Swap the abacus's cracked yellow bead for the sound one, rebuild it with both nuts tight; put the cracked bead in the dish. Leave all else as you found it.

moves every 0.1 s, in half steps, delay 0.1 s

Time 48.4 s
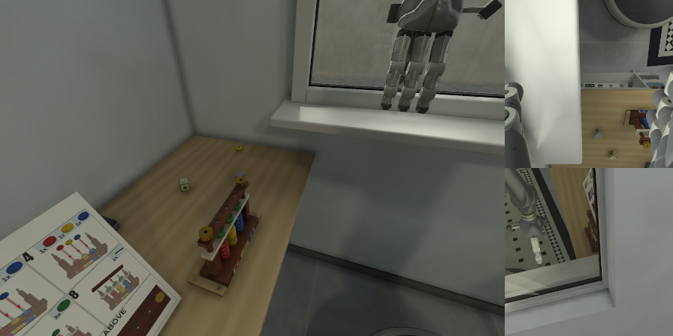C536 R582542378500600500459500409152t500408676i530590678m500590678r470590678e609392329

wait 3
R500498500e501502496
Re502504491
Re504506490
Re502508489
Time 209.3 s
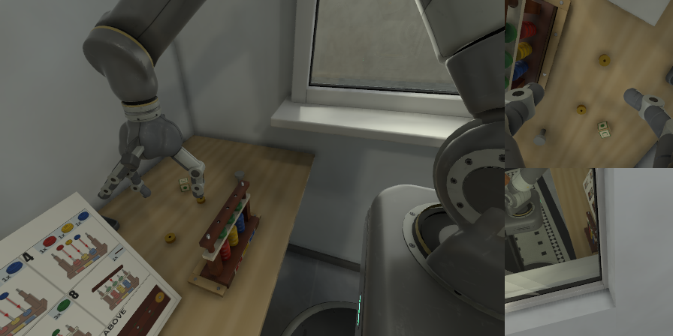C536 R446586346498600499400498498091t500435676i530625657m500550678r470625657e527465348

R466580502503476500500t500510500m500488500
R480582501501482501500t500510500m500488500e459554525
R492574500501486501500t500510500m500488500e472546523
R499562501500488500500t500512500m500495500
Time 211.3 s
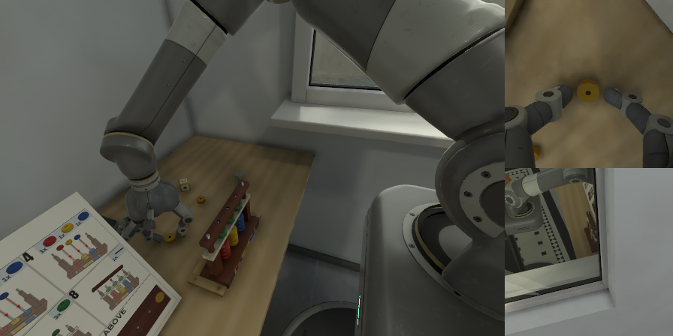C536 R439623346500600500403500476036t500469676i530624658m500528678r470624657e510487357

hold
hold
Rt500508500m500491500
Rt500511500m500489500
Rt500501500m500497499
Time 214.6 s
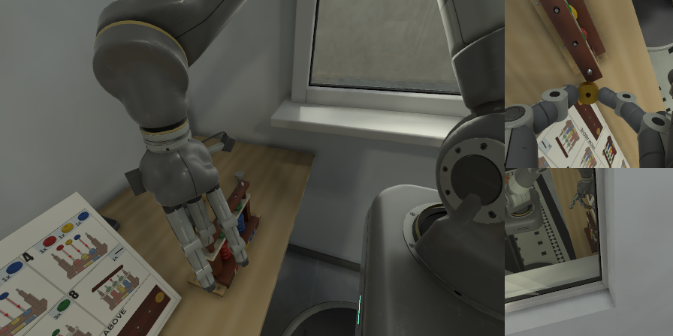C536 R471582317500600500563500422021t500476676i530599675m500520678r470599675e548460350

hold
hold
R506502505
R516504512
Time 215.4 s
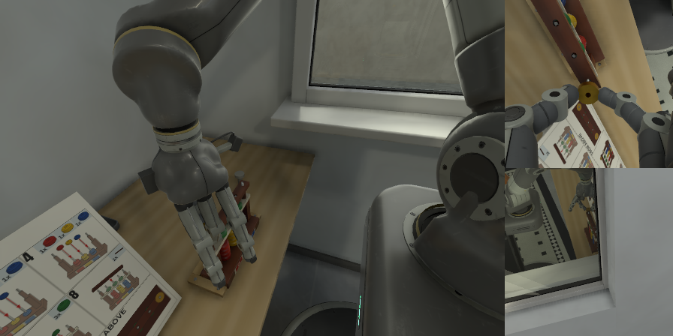C536 R475583319500600500563500422021t500476676i530599675m500520678r470599675e551460350

hold
hold
hold
R500502500
R500506500
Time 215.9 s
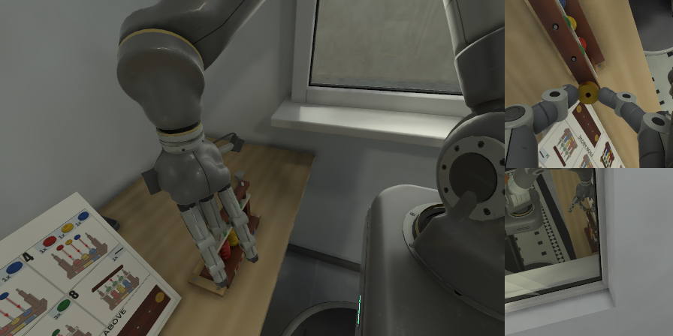C536 R475583319500600500563500422021t500476676i530599675m500520678r470599675e551460350

R500506500
R500506500
R500506500
R500506500
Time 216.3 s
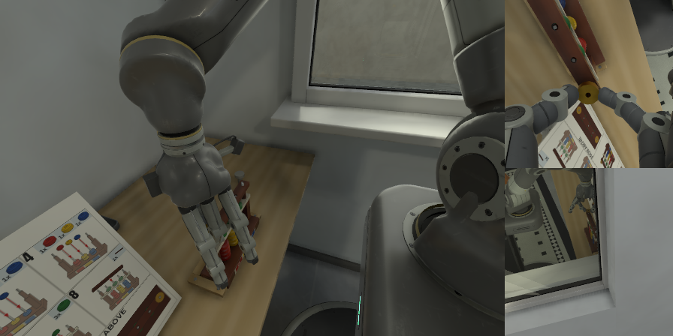C536 R475585319500600500563500422021t500476676i530599675m500520678r470599675e550460351

hold
hold
hold
R500500500500514500500
R500500500500534500500
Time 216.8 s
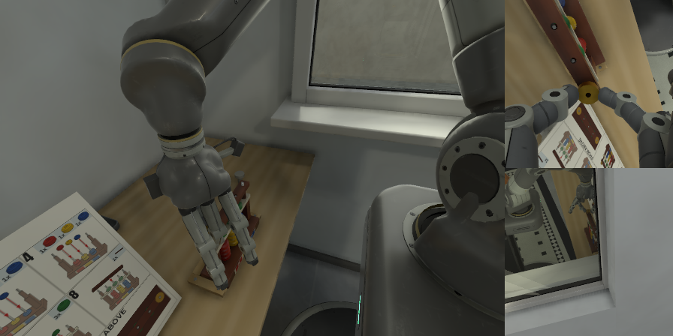C536 R475585319500600500562500421021t500476675i530599675m500520678r470599675e550460351

R500498500500562500500
R500498500500586500500
R501500499500600500500e494478471
R500500500500604500500
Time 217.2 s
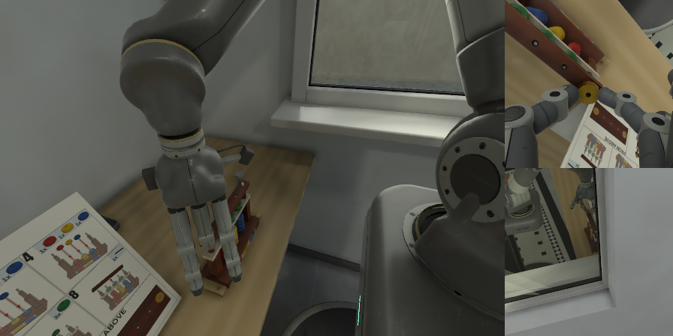C536 R475585319500600500514500401021t500476676i530599675m500520678r470599675e549456345

R500500500500606500500
R500500500500606500500
R501500499500608500500e491478462
R501500499500608500500
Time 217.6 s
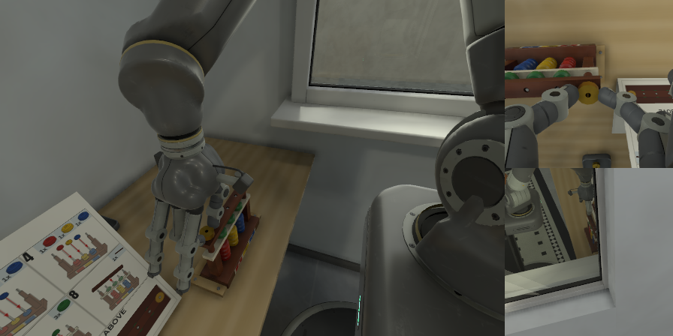C536 R475586319500600500438500422021t500476676i530599675m500520678r470599675e546450336

R500500500500610500500
R500500500500610500500
R500500500500610500500
R501500499500610500500e490486464
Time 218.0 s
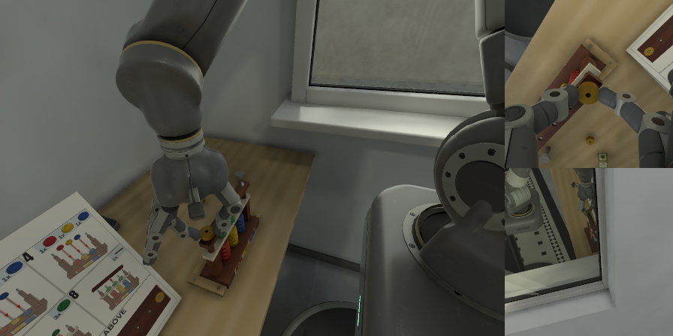C536 R475586320500600500400500495021t500476676i530599675m500520678r470599675e543445326

R501500499500610500500
R500500500499610501500
R500500500500610500500
R500500500500610500500e490492469
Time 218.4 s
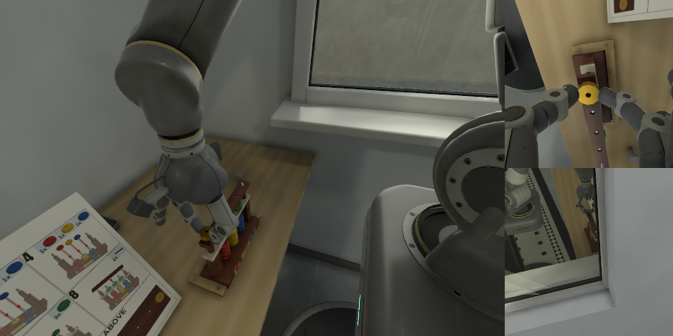C536 R475586320500600500430500571021t500476676i530599675m500520678r470599675e541443318

R499500499500608500500
R500498500500606500500
R500500500501606501500
R500500500501606501500e495496482
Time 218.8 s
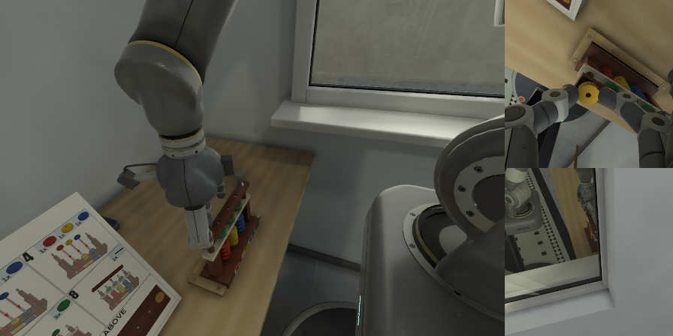C536 R475586320500600500505500600021t500476676i530599675m500520678r470599675e539441312

R500500500500604500500
R500500500500604500500
R499500499500606500500
R500500500500604500500
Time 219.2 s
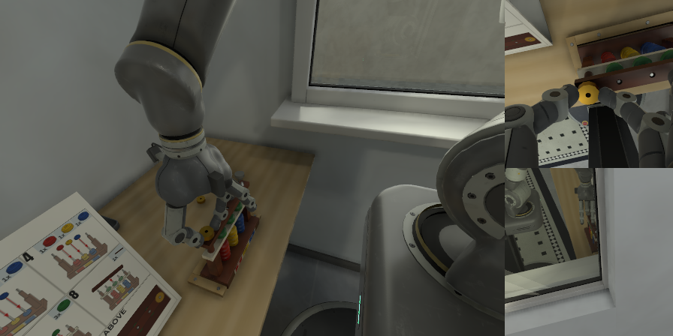C536 R475586319500600500576500565021t500476676i530599675m500520678r470599675e537441308

R500500500500600500500
R500500500500586500500
R500500500500564500500
R500500500500532500500
